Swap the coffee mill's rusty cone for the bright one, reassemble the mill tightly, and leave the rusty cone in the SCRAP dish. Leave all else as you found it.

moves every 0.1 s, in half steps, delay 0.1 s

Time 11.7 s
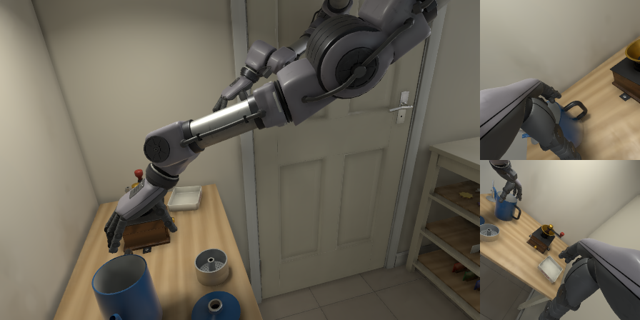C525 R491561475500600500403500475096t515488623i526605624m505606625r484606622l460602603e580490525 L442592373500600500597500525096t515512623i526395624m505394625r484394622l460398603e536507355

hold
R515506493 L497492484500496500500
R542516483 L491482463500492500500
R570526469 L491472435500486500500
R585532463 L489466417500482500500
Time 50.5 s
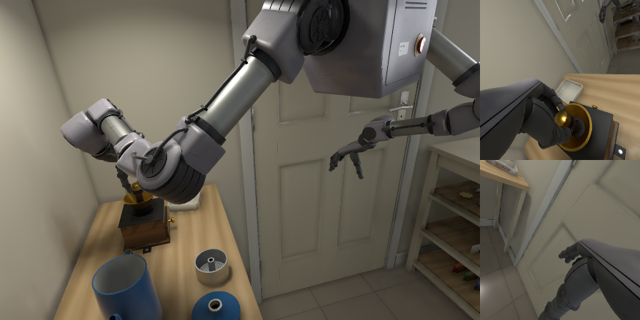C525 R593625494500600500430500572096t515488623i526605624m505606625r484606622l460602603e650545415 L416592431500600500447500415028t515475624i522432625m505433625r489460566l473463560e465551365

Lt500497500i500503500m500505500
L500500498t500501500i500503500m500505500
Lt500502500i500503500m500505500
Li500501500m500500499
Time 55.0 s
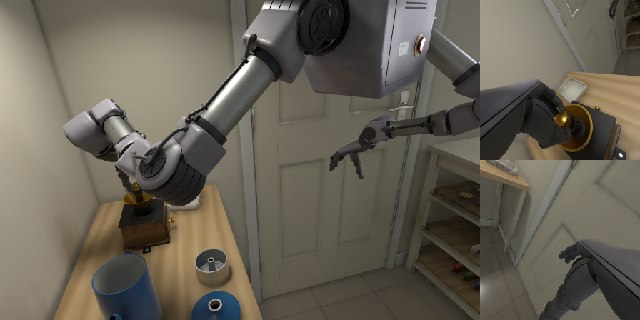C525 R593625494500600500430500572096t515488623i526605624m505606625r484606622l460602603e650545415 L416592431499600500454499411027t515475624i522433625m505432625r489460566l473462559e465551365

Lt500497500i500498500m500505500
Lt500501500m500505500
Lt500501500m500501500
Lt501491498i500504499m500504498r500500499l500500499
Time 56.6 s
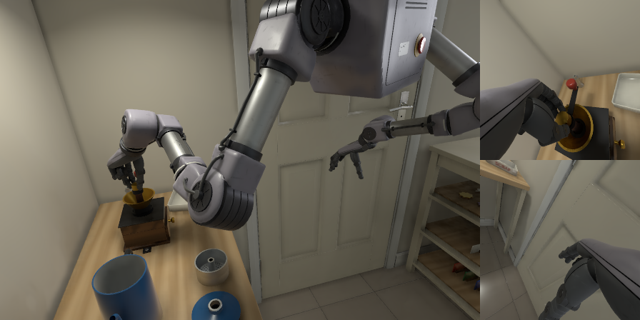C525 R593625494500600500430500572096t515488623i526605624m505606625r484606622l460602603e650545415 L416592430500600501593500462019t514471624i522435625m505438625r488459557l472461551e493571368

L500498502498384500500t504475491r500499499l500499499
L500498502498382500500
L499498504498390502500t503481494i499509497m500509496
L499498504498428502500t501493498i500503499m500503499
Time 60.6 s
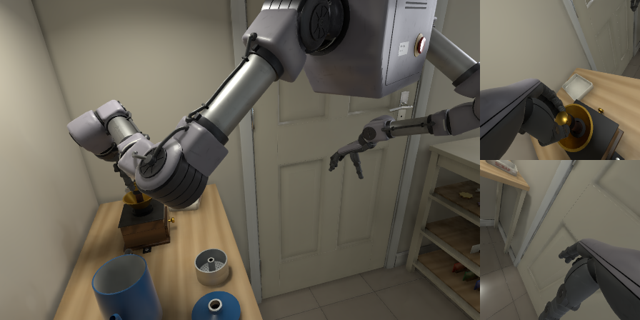C525 R593625494500600500430500572096t515488623i526605624m505606625r484606622l460602603e650545416 L416591431501600498505498400019t514471624i522435625m505438625r489460560l473463555e470547349

L502500500502384502500i499514495r500499497l500499498
L502500502502384502500l500499498
L502500502502384502500
L500498502502382502500t505473490r500499498l500499499
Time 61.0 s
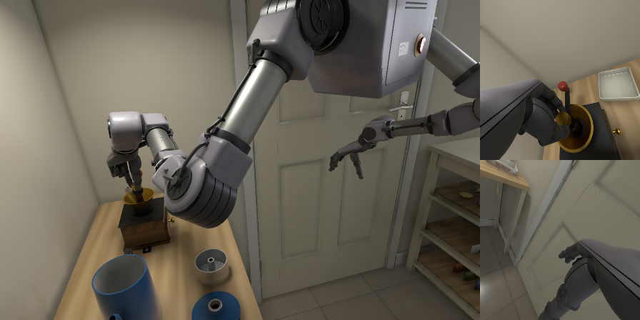C525 R593625494500600500430500572096t515488623i526605624m505606625r484606622l460602603e650545415 L416591431501600500576499435019t514471624i522436625m505438625r488459557l473462552e485561353

L500498500500384502500
L500498502498384502500
L500498502498384500500r500499500l500499499
L502498502498384500500
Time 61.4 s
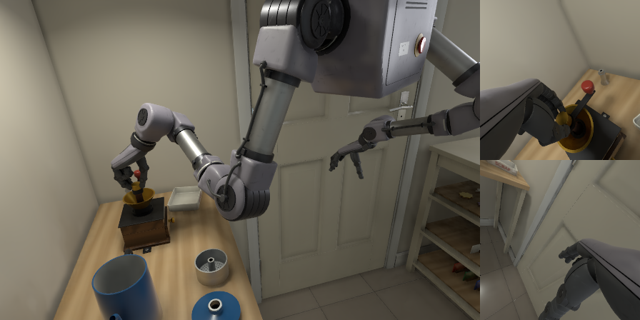C525 R593625494500600500430500572096t515488623i526605624m505606625r484606622l460602603e650545415 L416591430501600501599499512019t514472624i522436625m505439625r488458556l472461552e497576384

L500498502498384502500
L499498504498390502500t503479493i499510497m500509496
L499498504498430502500t501493498i500503499m500503499
L500498502498470500500t500501500i500499500m500499500
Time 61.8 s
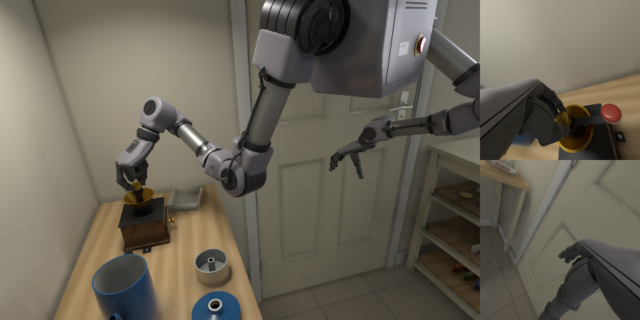C525 R593625494500600500430500572096t515488623i526605624m505606625r484606622l460602603e650545415 L416591431500600500569500573020t514472624i522436625m505438625r488457556l472460551e495574404

hold
L500498502500498500500t501500500i500499500
Lt501500500m500500499
L500500502t501503500i500497500m500498500
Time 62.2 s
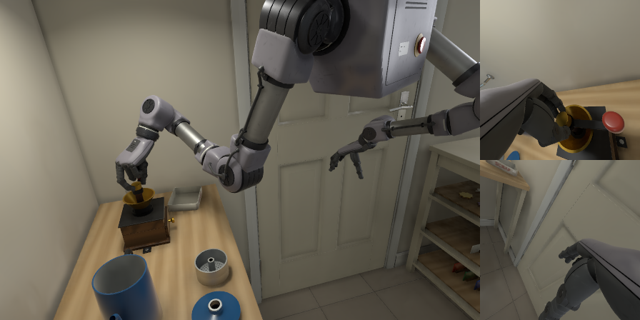C525 R593625494500600500430500572096t515488623i526605624m505606625r484606622l460602603e650545415 L416591431500600500566500575024t514474624i522434625m505436625r488457556l472460551e494573405

Lt501505500i501494500m500493500r500501503l500501503
Lt500504500m500492500r500501505l500502505
L500500500500508500500t500501500i500498500m500495500r500501505l501502505
L500500500500544498500m500499500r500501505l500501505
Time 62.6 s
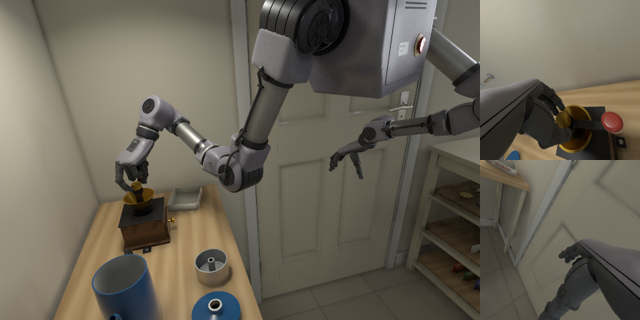C525 R593625494500600500430500572096t515488623i526605624m505606625r484606622l460602603e650545415 L416591431500600500567500574035t515478624i523428625m505428625r488458561l473462556e494574405

L500502498500582498500r500501505
L501500496500604500500r500501504
L500500498500608502500l500500501
L500498500500610500500
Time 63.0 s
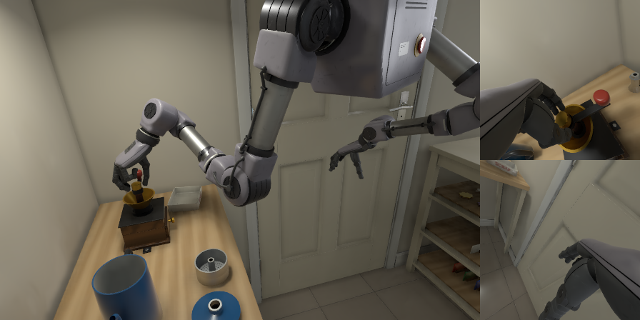C525 R593625494500600500430500572096t515488623i526605624m505606625r484606622l460602603e650545416 L416591431500600499598500518034t515477624i523429625m505429625r489460566l473462559e498576387

L500498500502610500500
L500498498502610500500
L500498500502610498500
L500498500502610498500
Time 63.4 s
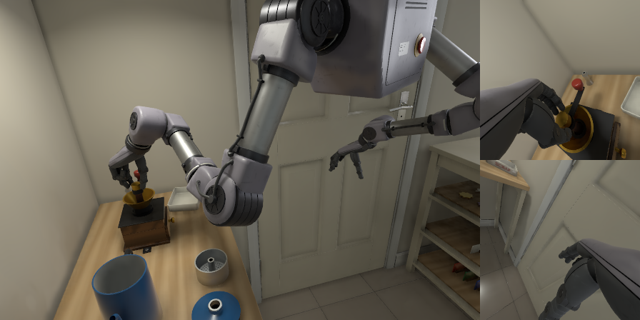C525 R593625494500600500430500572096t515488623i526605624m505606625r484606622l460602603e651545416 L416592431500600499583499444034t515477624i523429625m505429625r489460566l473463559e487565357

L500498500502610498500
L500500500502608498500
L500500500502610498500
L498498502502608498500
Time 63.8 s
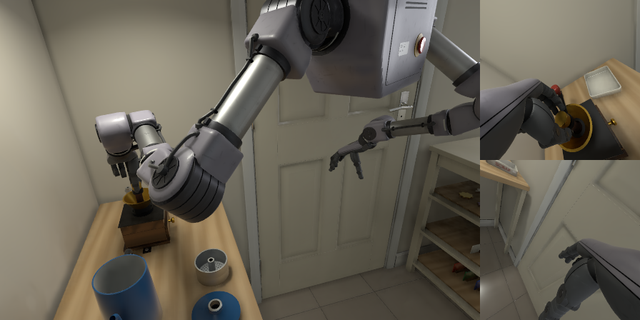C525 R593625494500600500430500572096t515488623i526605624m505606625r484606622l460602603e650545415 L416592431499600499520499402034t515477624i523429625m505429625r489460566l473463559e473548346

L498496500500610498500t500498500m500502500
L500496502500610498500t500495500i500504500m500505500
L500496502500604498500
L502498502501568496500t500496500i500504500m500505500
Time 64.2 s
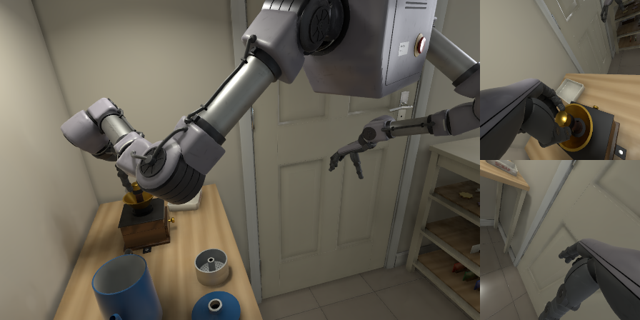C525 R593625494500600500430500572096t515488623i526605624m505606625r484606622l460602603e650545415 L416591431499600500447499415026t515474624i522432625m505433625r489460566l473463559e465551365

L500498502500526498500t500496500i500504500m500505500
Lt500500499i500504500m500505500
Lt500501500i500499500m500505500
L500500500t501489497i500504499m500504498r500500499
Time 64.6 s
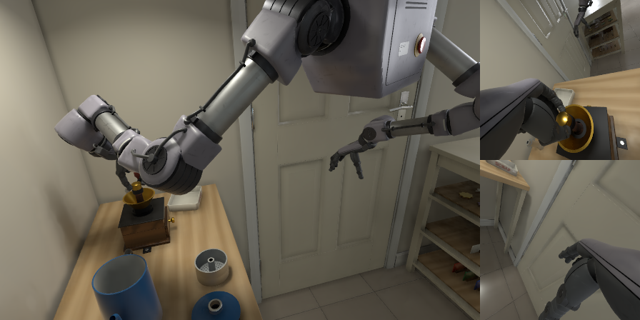C525 R593625494500600500430500572096t515488623i526605624m505606625r484606622l460602603e650545415 L416591431500600500438500422024t515475624i522434625m505437626r489460566l473463559e464552369

L500500498498494500500t502477493i499508497m500507496r500500497l500500498
L500500498498454500500t502477493i499509497m500507496
L500500500500412500500t502480494m500508496r500500497l500500497
L500500498500388502500t503479493i499509497m500509496r500500497
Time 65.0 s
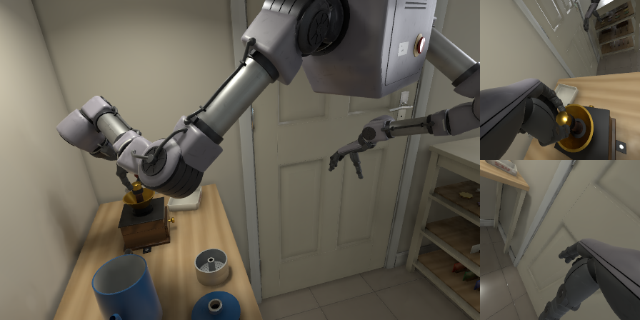C525 R593625494500600500430500572096t515488623i526605624m505606625r484606622l460602603e650545416 L416591431500600499464499407020t514471624i522435625m505437625r489460563l473463557e466550359

L500500500502382502500t503477492i499511497m500511495l500500498
L502500502502386502500t503475491i499513496m500513495r500500497l500500498
L502498502504384503500t503474490i499514496l500500498
L502498502502384502500r500499497l500499498
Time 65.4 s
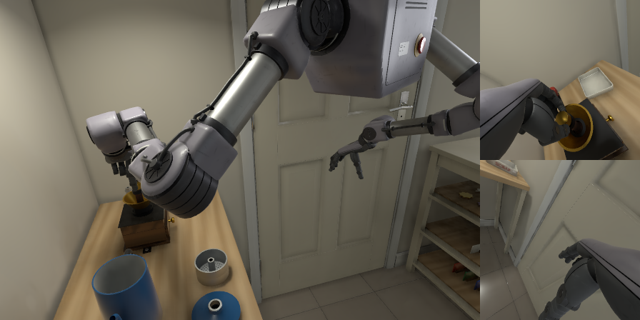C525 R593625494500600500430500572096t515488623i526605624m505606625r484606622l460602603e650545415 L416591431500600499544499410020t514471624i522435625m505438625r489460559l473463554e476550346

L500498502502382502500t504473490i499513496l500499498
L498498502502380502500
L498498502500382502500r500499498l500499498
L500498502498380500500
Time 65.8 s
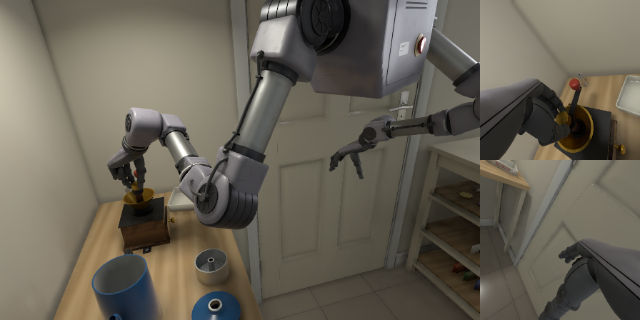C525 R593625494500600500430500572096t515488623i526605624m505606625r484606622l460602603e650545415 L416591431500600501596500472019t514471624i522435625m505438625r488458557l473461552e492571367

L500498502498382500500
L500498502498380500500
L500498502496390499500t503479493i499509497m500509496r500499500l500499500
L499498504496430499500t501493498i500503499m500503499r500499500
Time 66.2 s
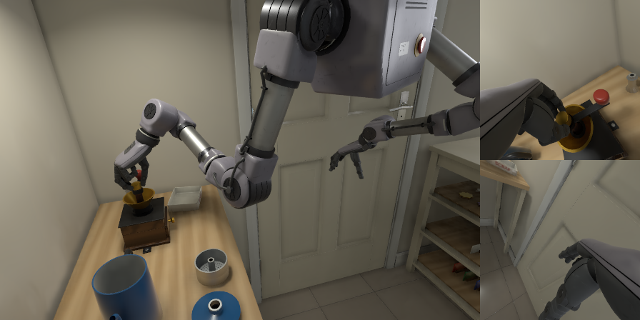C525 R593625494500600500430500572096t515488623i526605624m505606625r484606622l460602603e650545415 L416591431500600501586499551020t514471624i522435625m505438625r488458556l472461551e497576397

L500498502498470500500t500501500i500499500m500499500r500501500l500501500
L500500500498494500500r500501500l500501500
L500500502t501500500i500499500
Lt501500500i500499500m500499500
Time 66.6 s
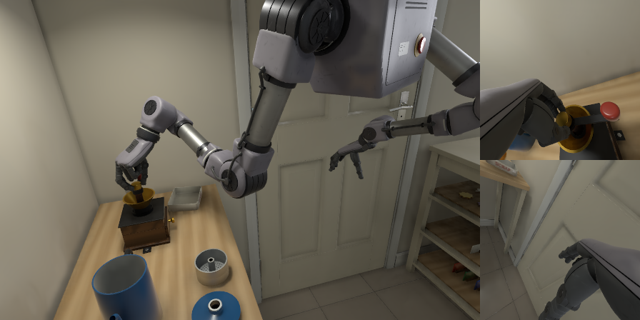C525 R593625494500600500430500572096t515488623i526605624m505606625r484606622l460602603e650545415 L416591431500600500579500561024t514473624i522434625m505436625r488458556l473461551e496575401

Lt501502500i500497500m500497500
Lt501505500i500495500m500493500r500501503l500501502
Lm500493500r500501505l500501505
L500500500500506500500t500502500m500496500r500500507
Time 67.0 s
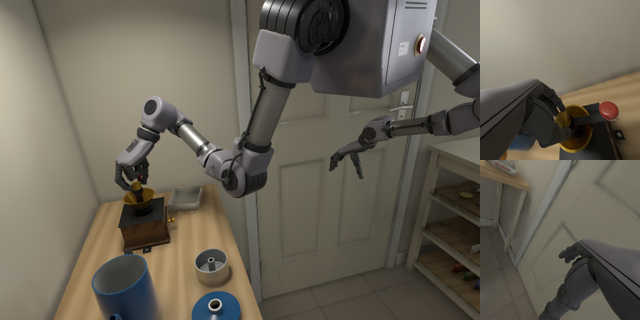C525 R593625494500600500430500572096t515488623i526605624m505606625r484606622l460602603e650545415 L416591431500600500579500561033t515477624i523429625m505430625r488459558l473462553e496575401

L500500500500540500500i500500501r500501506l500501505
L498500498500578500500m500501500r500501505l500500504
L501500496500600500500i500501500l500500503
L500500498500604500500
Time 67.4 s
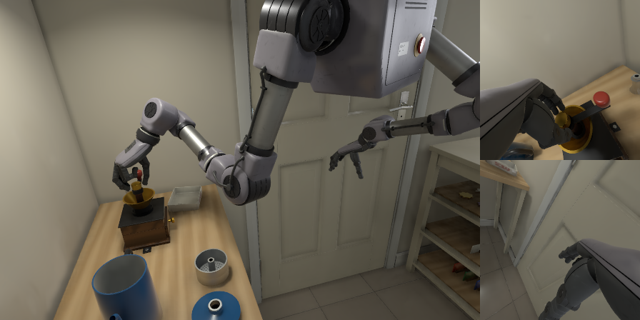C525 R593625494500600500430500572096t515488623i526605624m505606625r484606622l460602603e650545416 L416591431500600499598500521034t515478624i523429626m505429625r489460565l473462559e498576389

L500500500500606500500
L500500500502606500500
L500498500502606498500
L502498500502606498500
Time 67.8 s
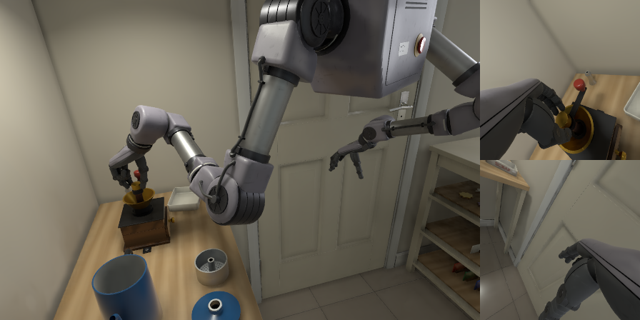C525 R593625494500600500430500572096t515488623i526605624m505606625r484606622l460602603e651545416 L416591431499600499586500449033t515478624i523429625m505429625r489460566l473462559e488566360

L502498500502604498500
L502500500502604498500
L498500500502604498500
L498498500502604498500
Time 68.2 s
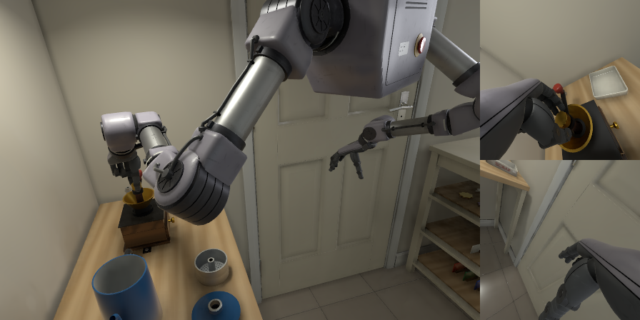C525 R593625494500600500430500572096t515488623i526605624m505606625r484606622l460602603e650545416 L416592431499600499531499405033t515478624i523429625m505429625r489460566l473462559e474548346

L498498502500606498500
L500498502500604498500t500499500i500501500m500502500
L502498502501604496500t500495500i500504500m500505500
L502498500501598496500m500505500
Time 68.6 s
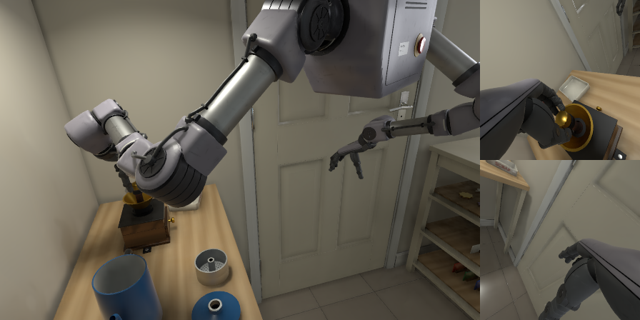C525 R593625494500600500430500572096t515488623i526605624m505606625r484606622l460602603e650545415 L416591431499600499459499409030t515476624i522431625m505431625r489460566l473462559e466550361

L500496502500564498500t500496500i500504500m500505500
L500496502500528500500t500496500i500504500m500505500
Lt500501500i500504500m500505500
Lt500499500i500501500m500501500
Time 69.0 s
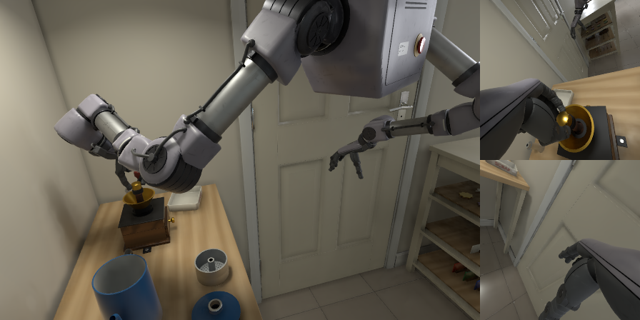C525 R593625494500600500430500572096t515488623i526605624m505606625r484606622l460602603e650545415 L416591431499600500434500425023t515474625i522434626m505437626r489460566l473462559e463552371

Lt501489497i500505498m500505497r500500499l500500499
L500500498500492498500t502477493i499509497m500509495r500500497l500500497
L500500498500458500500t503471489i499514495m500513494
L500500498500422500500r500500497l500500498
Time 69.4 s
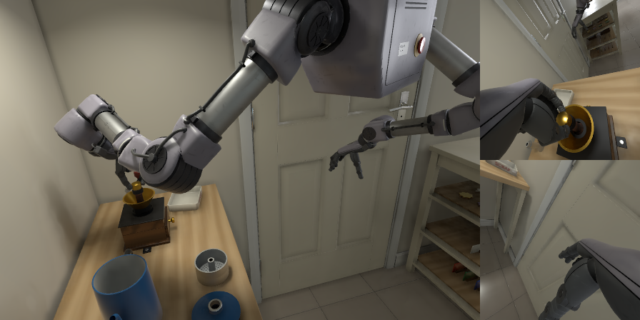C525 R593625495500600500430500572096t515488623i526605624m505606625r484606622l460602603e650545415 L415591431500600500443500418020t514471624i522435625m505438625r489460563l473462557e464551367

L502500498500400500500t504473490r500500497l500500498
L500500500500396500500i499514496l500500498
L502500500502398500500m500513494r500500497l500500498
L502500500502398502500
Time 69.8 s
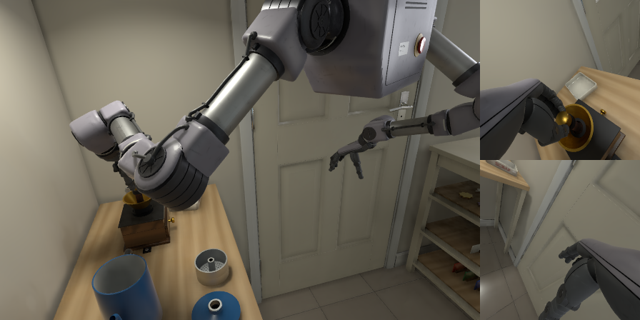C525 R593625494500600500430500572096t515488623i526605624m505606625r484606622l460602603e650545416 L416591431500600499510499401019t513471624i522435625m505438625r489460560l473462555e471547348

L502500502502394502500t505474490r500499497l500499498
L502500502502396502500
L502500502502396502500
L500500502500394502500r500499499l500499498
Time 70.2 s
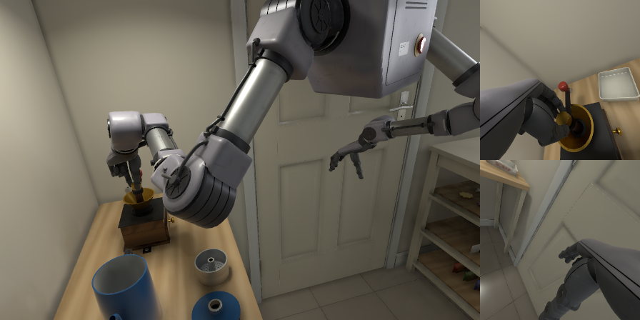C525 R593625494500600500430500572096t515488623i526605624m505606625r484606622l460602603e650545415 L416591430500600500575500434019t514471624i522435625m505438625r488459557l473461553e484560352

L500500502500396500500
L499500504500394500500
L499500504498396500500t506473490m500512495r500499499l500499499
L499498504498398500500
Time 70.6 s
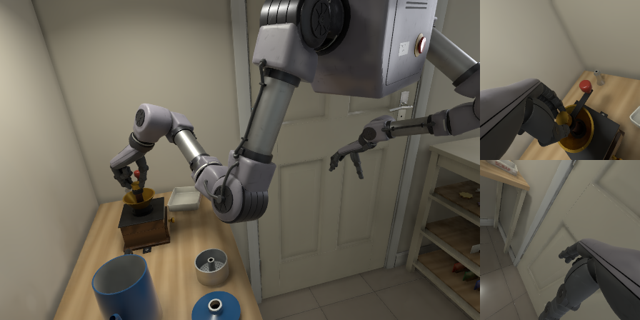C525 R593625494500600500430500572096t515488623i526605624m505606625r484606622l460602603e650545415 L416591430500600501600500501019t514471624i522436625m505439624r488458556l472460551e496575380

L499498504498396500500
L499498504498402502500
L499494504498436502500
L499490504498474500500
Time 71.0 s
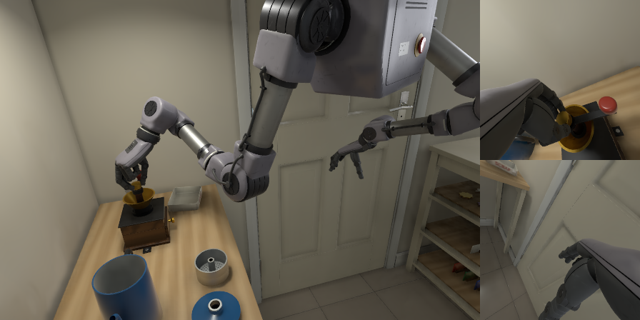C525 R593625494500600500430500572096t515488623i526605624m505606625r484606622l460602603e650545415 L416591430500600500580500559019t515471624i522435625m505439625r488457556l472460550e496575400

hold
hold
Lt502473490i499515495
hold
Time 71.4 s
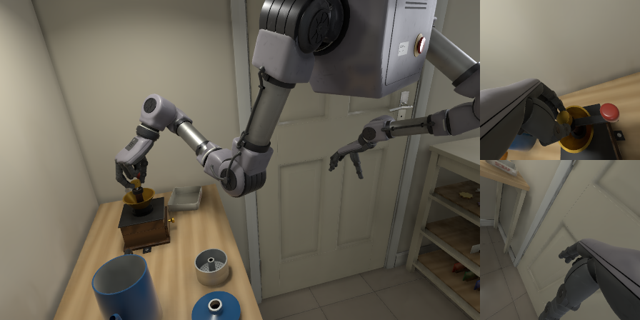C525 R593625494500600500430500572096t515488623i526605624m505606625r484606622l460602603e650545415 L416590431500600500579500561019t516471624i522435625m505439625r488457556l472460550e496575402

L500496500
L505482495500502500500
L514472488500504500500
L533488469500508500500
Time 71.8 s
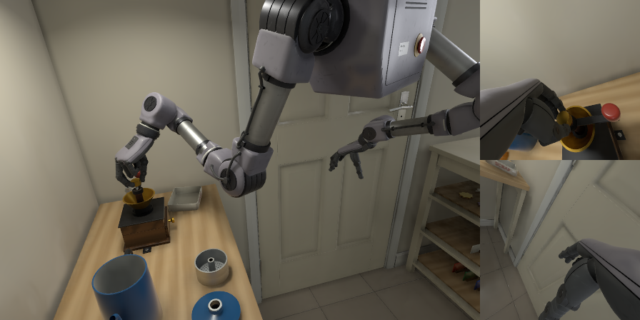C525 R593625494500600500430500572096t515488623i526605624m505606625r484606622l460602603e650545415 L417587430500600500580500560019t516471624i522435625m505439625r488457556l472460550e496575401

L550518453500512500500
L561548443500518500500
L559564444500522500500
L556574448500524500500
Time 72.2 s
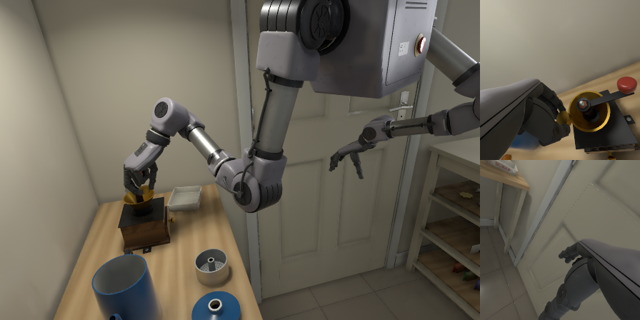C525 R593625494500600500430500572096t515488623i526605624m505606625r484606622l460602603e650545415 L428594419500600500586500551019t516471624i522435625m505439625r488457556l472460550e508578384

L552580451500524500500
L547584457500522500500
L542590460500522502500
L537592467500520502500
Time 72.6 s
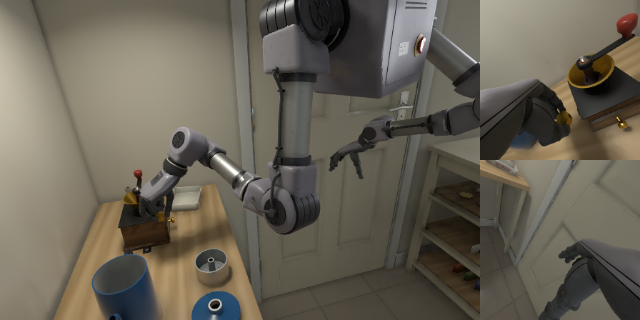C525 R593625494500600500430500572096t515488623i526605624m505606625r484606622l460602603e650545415 L438612410499600500593501536019t516471624i522435625m505439625r488457556l472460550e523577366

L533596471500520500500
L521586481502514500500
L510570489502508500500t502473490m500510496
L502552498
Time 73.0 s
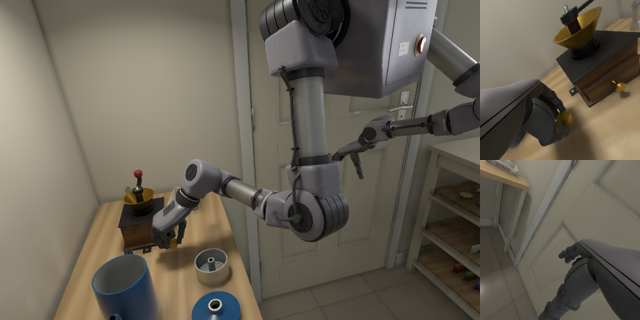C525 R593625494500600500430500572096t515488623i526605624m505606625r484606622l460602603e650545415 L443629406499600500597501526019t515471624i522435625m505439625r488457556l472460550e530574360

L500536500500502500500
L500518500
hold
hold
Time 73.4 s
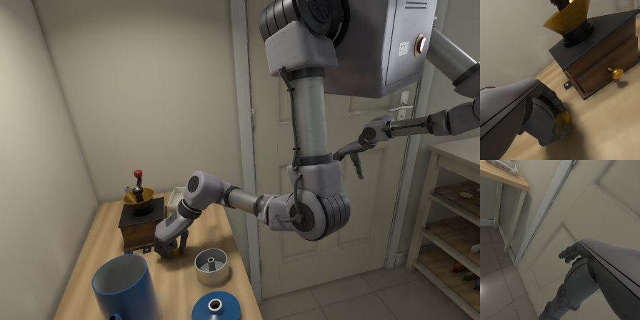C525 R593625494500600500430500572096t515488623i526605624m505606625r484606622l460602603e650545415 L443634406499600500597501525019t514471624i522435625m505439625r488457556l472460550e531575361

hold
Lt501486496i499508498m500506498
L500500500500498500500t500501500i500501500m500501500
Li500499500m500499500
hold
Lt500499500i500499500m500499500
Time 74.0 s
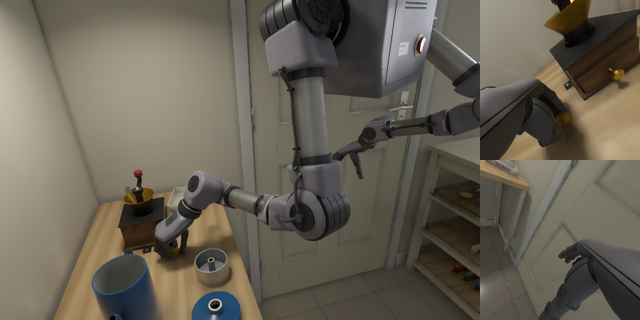C525 R593625494500600500430500572096t515488623i526605624m505606625r484606622l460602603e650545415 L443634406499600500597501526023t514474624i522434626m505437625r488457556l472460550e531575361

Lt500500499i500499500m500499500
Lt500504500i500495500m500495500r500500501
L500496500t501508500i501492500m500488500r500502505l500501504
L500472500500504500500r500503506l500501505
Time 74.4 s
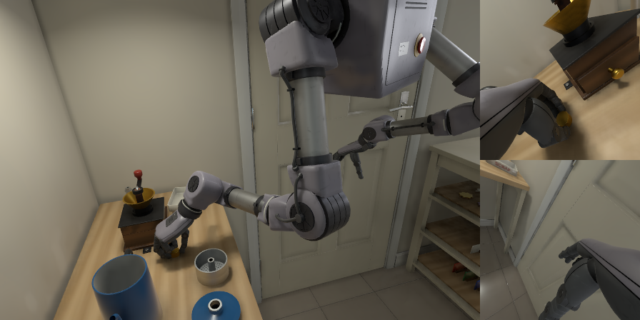C525 R593625494500600500430500572096t515488623i526605624m505606625r484606622l460602603e650545415 L443634406499600500597501526028t514476624i522431626m505434625r488457556l472460551e531575361

L498446502500510500500t500504500m500494500r500502507l500501505
L495422505500522500500t500501500r500500505l500501504
L490408511500536500500r500500504l500501504
L487406518498546500500l500501503
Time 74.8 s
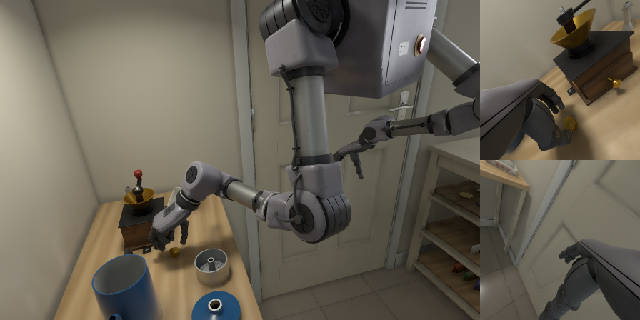C525 R593625494500600500430500572096t515488623i526605624m505606625r484606622l460602603e650545416 L442622407499600500599501515041t515481624i523425626m505425625r489460564l473461557e528572353

L482408524498552500500
L477414533500558498500
L472424538500560498500
L467430544500562500500
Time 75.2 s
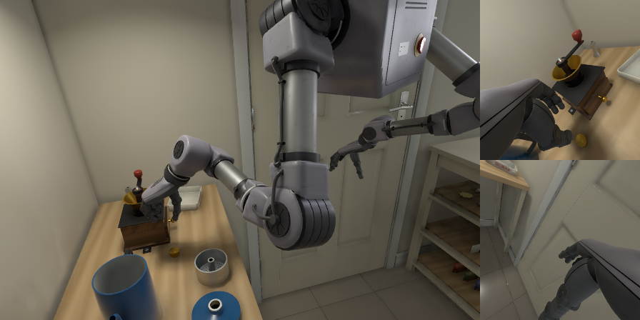C525 R593625494500600500430500572096t515488623i526605624m505606625r484606622l460602603e650545416 L439604412499600500597501477041t515481624i523425626m505425625r489460566l473462559e510563340

L466434550500562500500
L462440553500564498500
L459446557500564498500
L455450560500564498500
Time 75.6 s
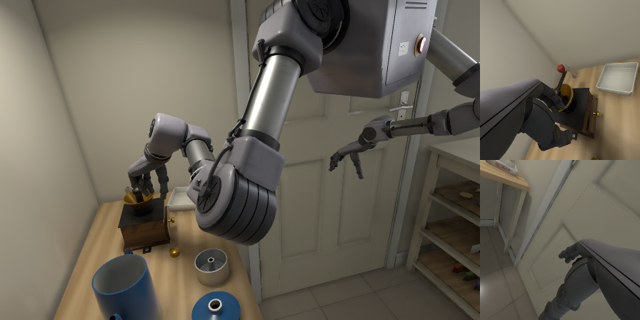C525 R593625494500600500430500572096t515488623i526605624m505606625r484606622l460602603e650545416 L432591422499600499577500437041t515481624i523425626m505425625r489460566l473462559e486546334

L454456564500562498500
L451462567502558498500
L449466571502558500500
L446476575500554500500
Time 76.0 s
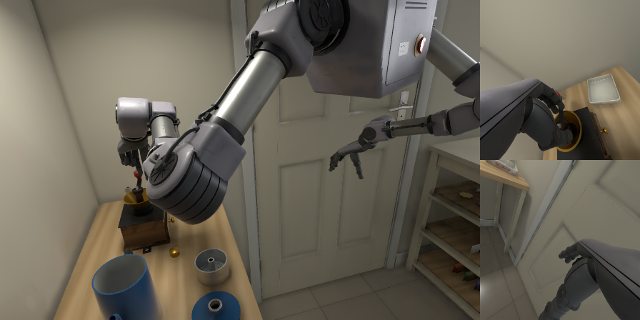C525 R593625494500600500430500572096t515488623i526605624m505606625r484606622l460602603e650545415 L422582435500600500544500410041t515481624i523425626m505425625r489460566l473462559e474551349

L446486579500552500500
L457506568500542500500
L470520548500530500500
L485520522500514500500
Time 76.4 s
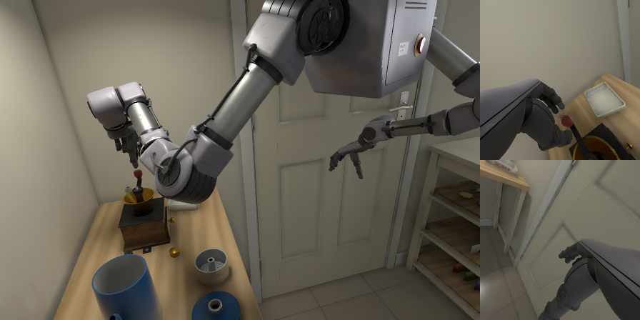C525 R593625495500600500430500572096t515488623i526605624m505606625r484606622l460602603e650545415 L412581450500600500511500401041t515481624i523425626m505425625r489460566l473462559e469559376

hold
L498502500500500502500
hold
hold
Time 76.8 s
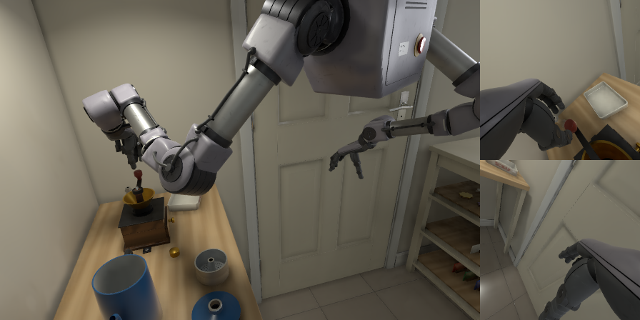C525 R593625494500600500430500572096t515488623i526605624m505606625r484606622l460602603e650545415 L411583451500600500508500400041t515481624i523425626m505425625r489460566l473462559e469559378

hold
hold
L498524498500496500500
L496546497500492500500t500499501i500503500m500502500
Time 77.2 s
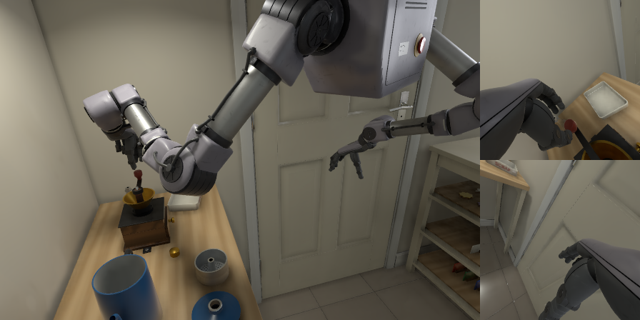C525 R593625494500600500430500572096t515488623i526605624m505606625r484606622l460602603e650545415 L411584451500600500509500400041t515481624i523425626m505425625r489460566l473462559e470560378

L498554498t500496501i499506500m500505500
L500542500t500495500m500505500
L500526500t500494500i499506500m500505500
Lt500494500i499506500m500505500
